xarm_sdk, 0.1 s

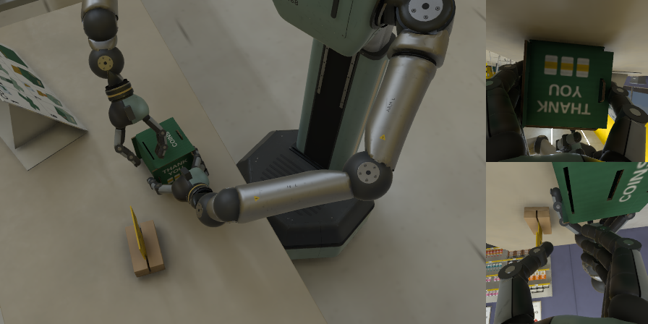R 586 -115 160, 21 63 -75, -92 38 5, 39, tips 0 -29 145, 23 28 146, 0 28 146, -23 28 147. L 537 -90 58, -23 -84 -49, 97 -26 -1, 109, tips 0 64 145, 23 -58 146, 0 -63 147, -23 -67 148. Camera 937 495 1198, -40 -35 -85, -66 75 0
right.set_servo_cartesian([585.8, -115.2, 160.4, 176.0, 41.3, -114.8])
right.set_gripper_position(262)
right.move_thumb(0.0, -29.1, 145.1)
right.move_index(23.0, 27.7, 146.3)
right.move_middle(0.0, 27.5, 146.5)
right.move_ring(-23.0, 27.7, 146.5)
left.set_servo_cartesian([537.1, -89.6, 58.3, -178.6, 60.9, 76.2])
left.set_gripper_position(735)
left.move_thumb(0.0, 63.5, 145.4)
left.move_index(23.0, -58.2, 146.3)
left.move_middle(0.0, -63.2, 147.2)
left.move_ring(-23.0, -67.5, 148.4)

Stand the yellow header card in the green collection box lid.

right.set_servo_cartesian([628.9, -93.5, 160.2, 174.9, 39.9, -117.5])
right.set_gripper_position(268)
right.move_thumb(0.0, -29.6, 145.2)
right.move_index(23.0, 28.1, 146.4)
right.move_middle(0.0, 27.9, 146.6)
right.move_ring(-23.0, 28.1, 146.6)
left.set_servo_cartesian([537.2, -88.5, 54.4, -178.3, 60.7, 76.5])
left.set_gripper_position(631)
left.move_thumb(0.0, 50.4, 147.7)
left.move_index(23.0, -48.1, 147.8)
left.move_middle(0.0, -51.2, 149.0)
left.move_ring(-23.0, -65.3, 149.3)
